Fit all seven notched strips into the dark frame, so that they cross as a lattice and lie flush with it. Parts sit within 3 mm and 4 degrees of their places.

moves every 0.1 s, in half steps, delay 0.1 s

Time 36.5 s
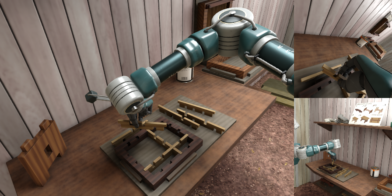C532 R483609380499600507520493598005t514537625i524557626m507557625r490543556l478542551e552539381

R505514432500566500500e423468447
R503516438500560500500e438488457
R504524450498548500500e450508468
R504532462498536498500e463510476
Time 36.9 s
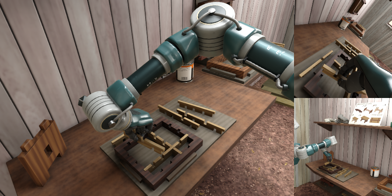C532 R484612365503600507564493577005t514537625i524557626m507557625r490543556l478542551e537533371

R503528476498524500500e473506481
R499514486
hold
hold
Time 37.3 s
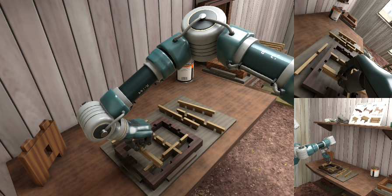C532 R484617361504600506574493567005t514537625i524557626m507557625r490543556l478542551e532535367

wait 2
R500500498
R502504500502500500500
R500508500
R500510500502498500500
R500510500504498500500
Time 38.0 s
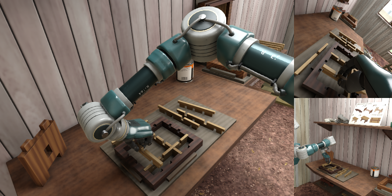C532 R484617361504600507574493567005t514537625i524557626m507557625r490543556l478542551e531535367

R502512498
R502512496
R502512498500498502500
R502510498
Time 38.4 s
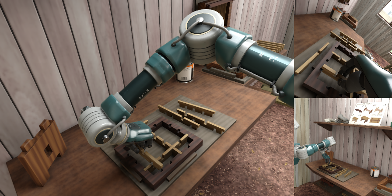C532 R484620361504600508573492567005t514537625i524557626m507557625r490543556l478542551e531536367

R502510498
R500512496t502513496m499493497
R500510498
R500506498500504500500
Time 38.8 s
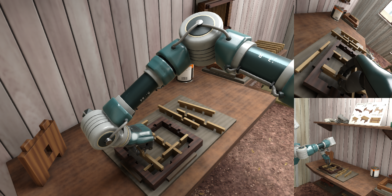C532 R485622362503600508573492568005t514537625i524557626m507557625r490543556l478542551e531538367

R500502498500508500500
R500500498500510500500
R500502500500510498500
R502504500498504496500
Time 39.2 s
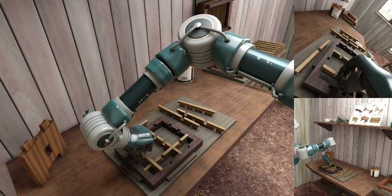C532 R484624362503600508576492565005t514537625i524557626m506557625r490543556l478542551e530539367

R502508500496498496500
R500506500496494496500
hold
R498500496
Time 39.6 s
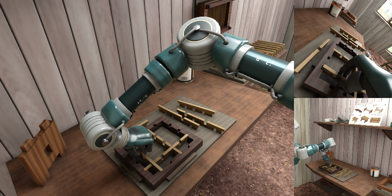C532 R485625362506600506576492565005t514537625i524557625m506557625r490543556l478542551e530540367

R498500496500498500500
R498500494
R498500496498500500500
R500504498
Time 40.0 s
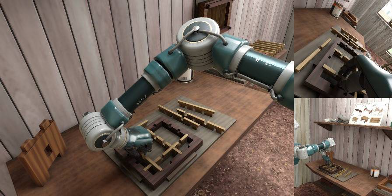C532 R484625362506600505575492566005t514537625i524557626m506557625r490543556l478542551e529540367

R502506500
R502508498
R502506498
R500504498
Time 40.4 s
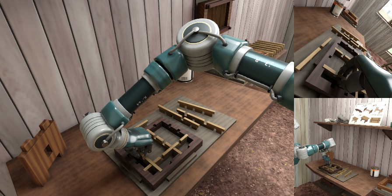C532 R484626362506600504575493566005t514537625i524557626m506557625r490543556l478542551e529541367

hold
hold
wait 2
Rt502509497i499496498m500495497
R502498498t500503499i500499499m500498499
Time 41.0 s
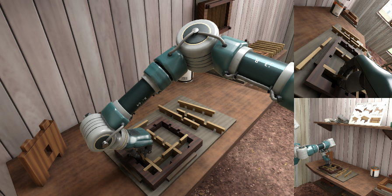C532 R484627362506600504575493566005t514537625i524557626m506557625r490543556l478542551e529542367

Rt500499500i500501500m500501500
Rt500499500i500501500m500502500
Rt500498500i500502500m500502500
Rt500498500i500503500m500503500
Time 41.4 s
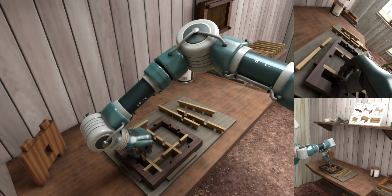C532 R484627362506600504575493566008t514535625i524558625m506559625r490543556l478542551e529541367

Rt500495500i500504500m500504500r500499502l500499501
Rt501497500m500502500r500499504l500499504
Rl501498506
Rt501498500r500499506
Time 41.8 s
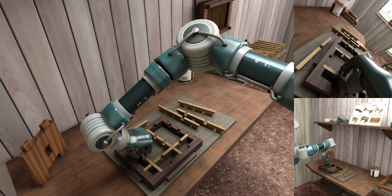C532 R484627362506600504575493566015t514533625i524562625m506562625r490542558l478541552e529541367

Rl500500502
Rr500499505l500500502
Rt501497500r500500502
Rr500500502
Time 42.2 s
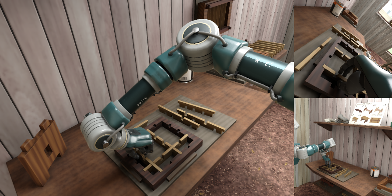C532 R484627362506600504575493566015t515533624i524563625m506562625r490540564l478540557e529541367

Rl500500502
R500482498t501494501i500501500m500502500
R500452498
R508434504i500501500
R523438513502498500500t499500500
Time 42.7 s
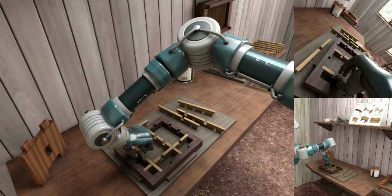C532 R484625362506600504575493566019t516530624i524563625m506563625r490540566l478539559e530539367

R541456526t499502500
R560470539500496500500
R574482549e574476539
R583488554500496500500
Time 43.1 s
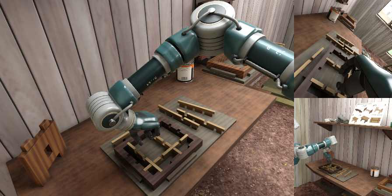C532 R492613367506600505574493567020t515529625i524564625m506564625r490540566l478540560e539532372

R587492556502496498500
R589496558502496498500
R589500558500496500500
R589504558500496500500
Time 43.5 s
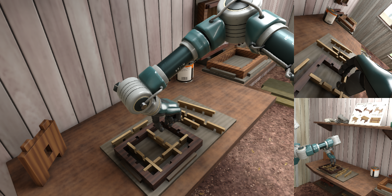C532 R509612378506600505572492569020t515529625i524564625m506564625r490540566l478540560e557529380

R589506558502496500500e597504520
R587506558502496500500
R583508554502494500500e605524513
R576514549e599542511
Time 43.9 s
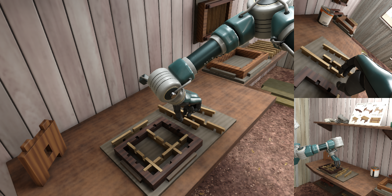C532 R527613391505600505570493571020t515529625i524564625m506564625r490540566l478540560e578530384

R562520539e578542506
R545526530500498500500e560544503
R529522519e542538502
R514512507e520520501
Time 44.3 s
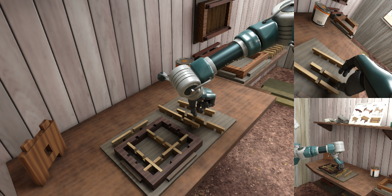C532 R539616399505600505568493573020t515529625i524564625m506564625r490540566l478540560e595538386

hold
hold
hold
R500510494
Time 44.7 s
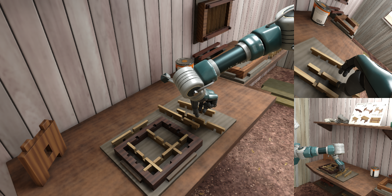C532 R542619400505600505568493573020t515529625i524564625m506564625r490540566l478540560e598540386

R500524492
R500534494
R500534496t500504500i500497500m500497500
R502526500t500506500i500495500m500495500e496518502
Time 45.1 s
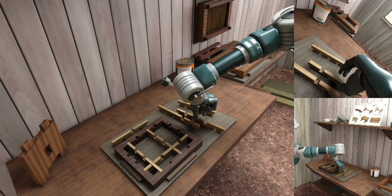C532 R542623400505600505568493573020t515529625i524564625m506564625r490540566l478540560e596542386

R504518500t500506500i500495500m500495500
R502508500t500506500i500495500m500495500
R498502494t500506500i500495500m500495500
Rt500500499i500494500m500495500
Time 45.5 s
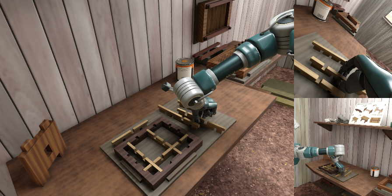C532 R542627400505600505568493573009t515535625i524559626m506559625r490540566l478540560e595544387

Rt500505498i499498499m500499499
Rt501511496i499497498m500497498r500500498l501500498
Rt502517494i499497497m499496497r500500497
Rt502515495i499495498l501500497
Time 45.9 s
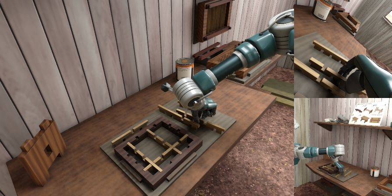C532 R542627400505600505568493573006t515536625i524556626m507557625r490540566l478540559e595544387

R500490498i498494498m499494497r500500497
R500480498i498493498r500500497l501500498
R500460498l500500498
R502440498t501513496r500500497l500500498
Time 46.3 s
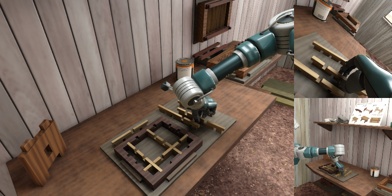C532 R542625400505600505568493573005t515537624i523557625m506557625r490540562l479540556e596544387

R496430494500504500500
R485438489500516500500r500500497l500501498
R469454481500530498500
R455470476500542498500
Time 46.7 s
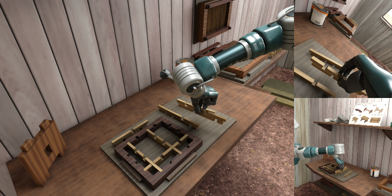C532 R541614399504600505571493570005t515537624i523557625m506557625r491540559l479540554e597540386

R445480471500552500500r499501499l500501498
R440486469498560500500e408492498
R438492467498562500500e403482490
R436496465498564500500r500501499e409482486
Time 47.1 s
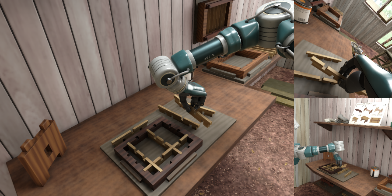C532 R530609394507600503590493542005t515537624i523557625m506557625r490541557l478541551e581537386

R436498465500564502500e419496486
R438500465498564502500e429510487
R438504467498564500500r500502499
R438504467498564500500
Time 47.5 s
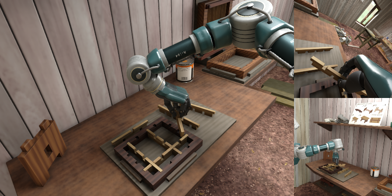C532 R517609388507600499600493498005t515537624i523557625m506557625r490542556l478541551e564536384

R438506467498564502500
R438508467498562502500
R440512467500560502500
R447516470500554502500
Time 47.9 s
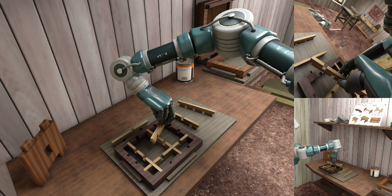C532 R506610382506600496591493460005t515537624i523557625m506557625r490543556l478541551e553540381

R457522476500546502500
R469530481500534502500
R481528487500522502500
R492516492
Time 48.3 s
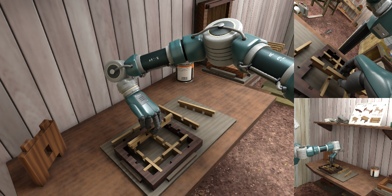C532 R495615377504600494570493429005t515537624i523557625m506557625r490543556l478541551e548545380

R498502496
hold
hold
hold
R500502500498500498500
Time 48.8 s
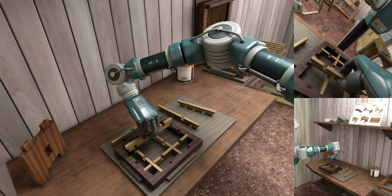C532 R493617376503600494567493426005t515537624i523557625m506557625r490543556l478541551e547547380

R500508500
R500512500498500496500
R500510502
R500510500498502498500
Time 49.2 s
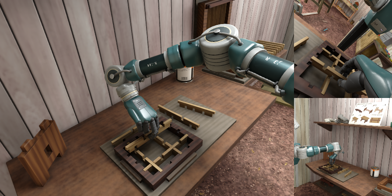C532 R493619376505600492567491426005t515537624i523557625m506557625r490543556l478541551e546548379

R500510500
R502512498
R502510498
R502510498t500512496
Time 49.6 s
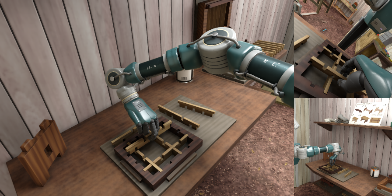C532 R493621377505599491566490425005t515537624i523557625m506557625r490543556l478541551e545550379

R500510498
R500510498
R500506498500498500500
R502502496500494500500
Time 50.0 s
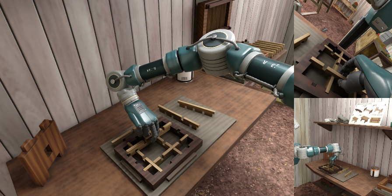C532 R493623377505599491566490425005t514537624i523557625m506557625r490543556l478541551e545551379

R502500496502490500500
R502502496502490500500
R500504496504496498500
R500506496504502496500
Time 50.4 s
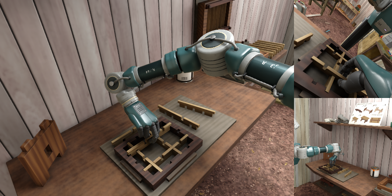C532 R493624377506600492570490429005t514537624i523557625m506557625r490543556l478541551e544551378

R500504496504504496500
R500502496502504498500
R498502498
R498502500502502500500
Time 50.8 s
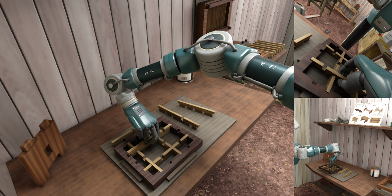C532 R493625377508600494568490427005t514537624i523557625m506557625r490543556l478541551e543552378

hold
R498502498502500498500
R498506498
R500508496e492498494
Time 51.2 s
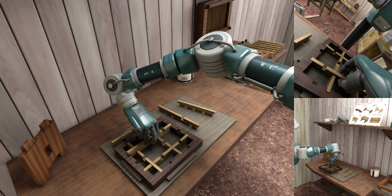C532 R493625377509599494568490427005t514537624i523557625m506557625r490543556l478541551e542552377

R500498498e500504500
Re500506500
hold
hold
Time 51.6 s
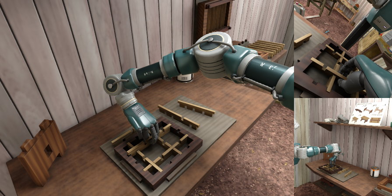C532 R493625377509599494568490427005t514538624i523557626m506558625r490543556l478541551e542552377

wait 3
R502498496500500502500
R502498498498500504500
hold
R500500498500502500500
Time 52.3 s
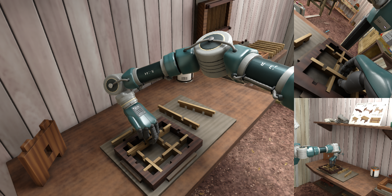C532 R493625377508600494568491427005t514537624i523557626m506557625r490543556l478541551e543552378

R498500500502502498500
R498500500502500498500
R498502498
hold
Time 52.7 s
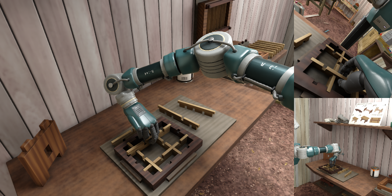C532 R493625377508600494567490427005t514538624i523557626m506558625r490543556l478541551e542552377

R502504496
R502508494
R502510494
R502498498
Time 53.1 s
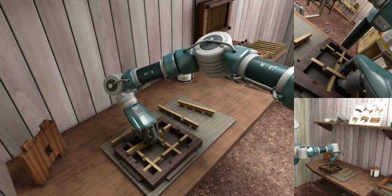C532 R493625377508600494568491427005t514537624i523557625m506557625r490543556l478541551e542552377

hold
hold
R502500496
hold
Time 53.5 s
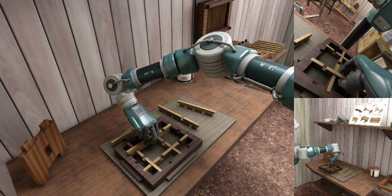C532 R493625377508600494568490427005t514537624i523557625m506557625r490543556l478541551e543552378

Rt501512496i499492497m500495498
hold
R502498496
R502496496500500502500
hold
R502498496500500500500
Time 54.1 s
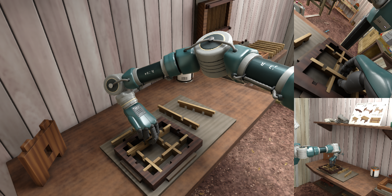C532 R493625377508600494568491427005t514537624i524557625m506557625r490543556l478541551e543552378

R502500494502500498500
R502502494
hold
R500502498
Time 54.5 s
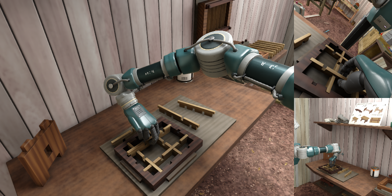C532 R493625376508600495567491427005t514537624i524557625m506557625r490543556l478541551e543552378

R498504498
R498508498
R498510498
R500498498
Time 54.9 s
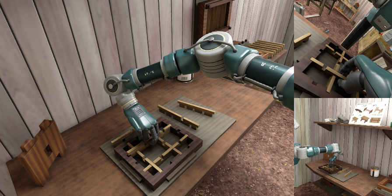C532 R493625376508600495567491427005t515537624i524557625m506557625r490543556l478541551e543552378

R500498498
hold
hold
hold
hold
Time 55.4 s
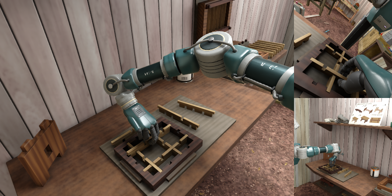C532 R493625376508600495568491427005t514537624i524557625m506557625r490543556l478541551e543552378

hold
R502498500498500500500
R502496502
R504496500
R504498498
R504500496502498500500
